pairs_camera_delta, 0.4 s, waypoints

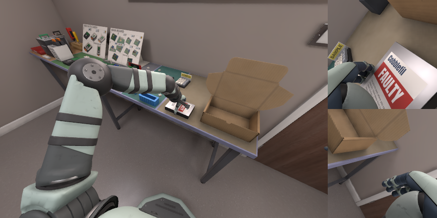R 496 155 299, 0 71 71, 28 -68 68, 81, tips 13 -10 103, 18 89 104, 3 90 105, -11 90 102. L 92 -8 642, 0 71 71, -53 60 -60, 81, tips 12 13 101, 18 -99 97, 3 -97 101, -11 -98 97. Base. Head 16 45. Camera 1262, 0 -71 -71

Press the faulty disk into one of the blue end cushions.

R: position x=+0 y=+0 z=+0 rotation rx=+0.0 ry=+0.0 rz=+0.0 | L: position x=+0 y=-5 z=-5 rotation rx=-0.2 ry=-0.2 rz=+0.1 thumb thumb_x=+1 thumb_y=-32 thumb_z=+3 index index_x=-1 index_y=+15 index_z=+5 middle middle_x=+0 middle_y=+13 middle_z=+3 ring ring_x=+0 ring_y=+5 ring_z=+2
